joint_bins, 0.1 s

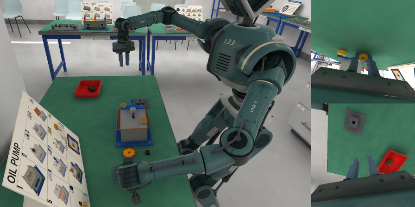R joints 107 51 -109 86 -79 85 94, 515 -313 204, 0 0 -100, 88 47 0, 27. L joints 53 45 -63 54 119 -75 82, 531 269 18, 1 -74 -68, 100 0 1, 24. Torso joints 385. Base. Camera 544 818 638, -16 -84 -52, -99 16 4

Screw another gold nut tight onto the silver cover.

128 128 128 128 128 128 128 62 129 130 129 134 128 128 133 0 128 128 128 128
